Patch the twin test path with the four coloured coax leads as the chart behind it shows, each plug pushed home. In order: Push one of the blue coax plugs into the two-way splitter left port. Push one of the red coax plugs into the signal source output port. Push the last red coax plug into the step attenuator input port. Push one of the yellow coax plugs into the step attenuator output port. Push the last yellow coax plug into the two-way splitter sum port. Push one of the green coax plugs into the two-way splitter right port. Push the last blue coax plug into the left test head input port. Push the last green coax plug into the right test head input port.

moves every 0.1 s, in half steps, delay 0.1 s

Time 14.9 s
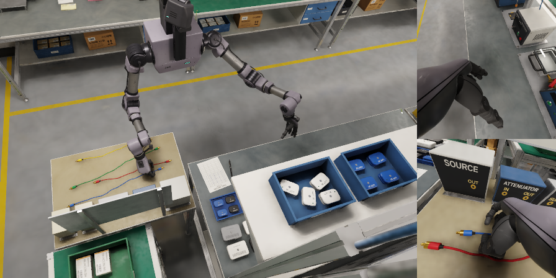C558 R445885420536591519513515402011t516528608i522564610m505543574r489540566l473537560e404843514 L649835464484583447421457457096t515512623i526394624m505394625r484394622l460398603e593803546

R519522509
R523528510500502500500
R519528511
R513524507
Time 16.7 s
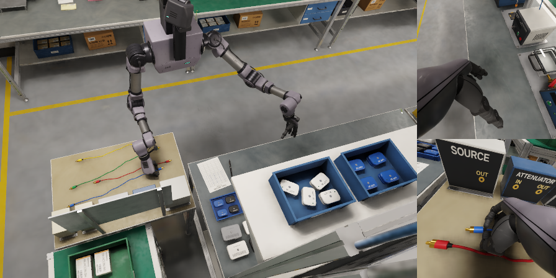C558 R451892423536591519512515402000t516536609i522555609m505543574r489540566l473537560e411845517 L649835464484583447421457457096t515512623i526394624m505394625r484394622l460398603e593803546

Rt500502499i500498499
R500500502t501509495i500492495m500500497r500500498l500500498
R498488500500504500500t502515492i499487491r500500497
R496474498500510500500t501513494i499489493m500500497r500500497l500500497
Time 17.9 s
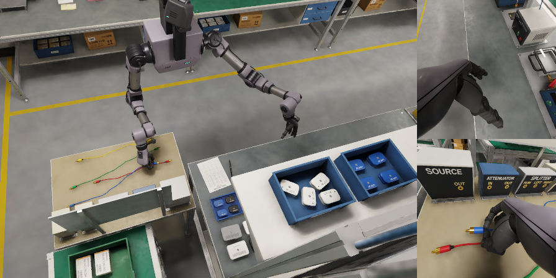C558 R443880429544590503472516405000t515538608i521552609m505544565r488541557l473538553e406845532 L649835464484583447421457457096t515512623i526394624m505394625r484394622l460398603e593803546

R471482534500538494500t503516491i499486490r500501499
R471482536500538494500t503517491i499485490m500501499r500501499l500501499
R471484534500538496500r500501499l500501499
R471484532500538496500l500501499
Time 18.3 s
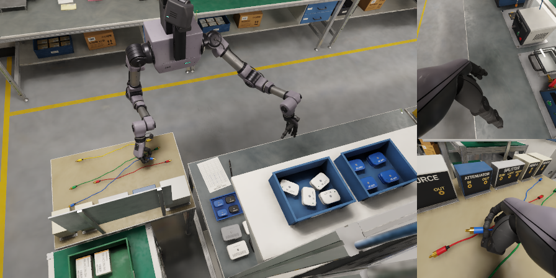C558 R436876436547588489448518416000t515538608i521552609m505545563r488542556l472539551e405845542 L649835464484583447421457457096t515512623i526394624m505394625r484394622l460398603e593803546

R468486531500538496500
R466486527498538496500
R462486523498540498500t502515492i499486491
R459488519498538498500t502513493i499488492
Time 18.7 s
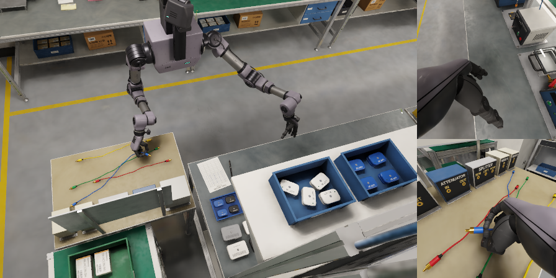C558 R429873442544586475427519434000t515538609i521552609m505545563r488543555l472540551e406844549 L649835464484583447421457457096t515512623i526394624m505394625r484394622l460398603e593803546

R455490514500538498500t502514492i499486491
R450490508500538498500t503516491i499485490
R442492497500540500500t502514492i499486491
R435494487500540502500t502513493i499487492
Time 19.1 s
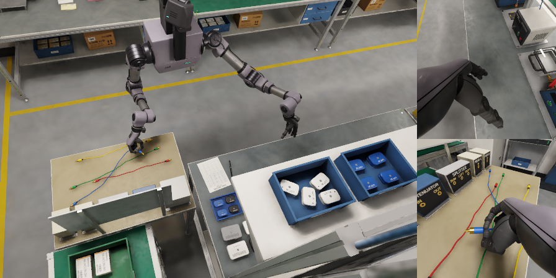C558 R419871444537585463412520457000t515538609i521552609m505545563r488543555l472540551e401842550 L649835464484583447421457457096t515512623i526394624m505394625r484394622l460398603e593803546

R425498472502536502500t502514492i499487491
R418504458504534502500i499487492
R417506445504528504500i499486491
R425508440506524505500t503516491i499485490
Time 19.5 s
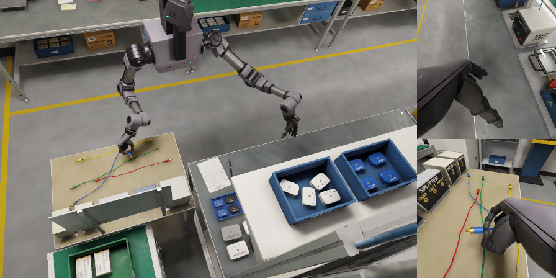C558 R403871437526586456404519482000t515538609i521552610m505545563r488543555l472540550e386839537 L649836464484583447421457457096t515512623i526394624m505394625r484394622l460398603e593803546

R434510433506522504500t503517490i499484489
R444512432506520504500
R456514429508516503500
R468514430508514503500
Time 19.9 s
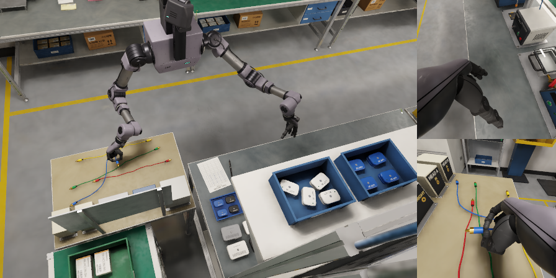C558 R389873423517589457402517497000t515538609i521552609m505545563r488543555l472540550e382836521 L649836464484583447421457457096t515512623i526394624m505394625r484394622l460398603e593803546

R482514429506512504500
R492516430506510504500
R503516436506508504500
R511516441506506504500
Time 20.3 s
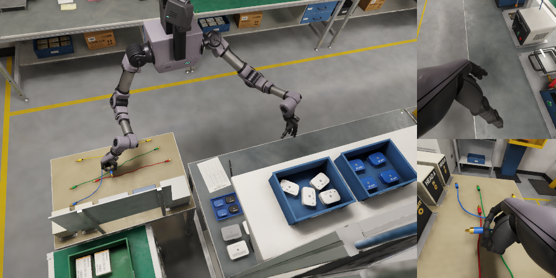C558 R385877409512591461401516506000t515538609i521552609m505545563r488543555l472540550e392837505 L649835464484583447421457457096t515512623i526394624m505394625r484394622l460398603e593803546

R517516442506504504500
R520514444506502502500
R518512450504502502500
R515510461502502502500
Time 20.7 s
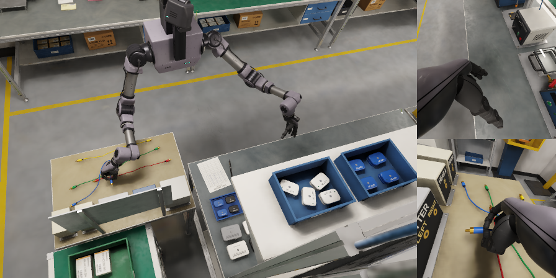C558 R388880397510593465402514510000t515538609i521552610m505545563r488543555l472540550e403834492 L649835464484583447421457457096t515512623i526394624m505394625r484394622l460398603e593803546

R510506477
R503502492500500502500t503515492i499486491
Rt501510495i499490494
Rt501508496i499492496
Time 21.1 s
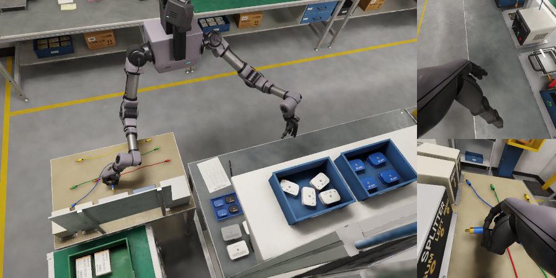C558 R389881393508594466401513511000t515538609i521552610m505545563r488543555l472540550e407833489 L649835464484583447421457457096t515512623i526394624m505394625r484394622l460398603e593803546

hold
hold
Ri499492495
hold
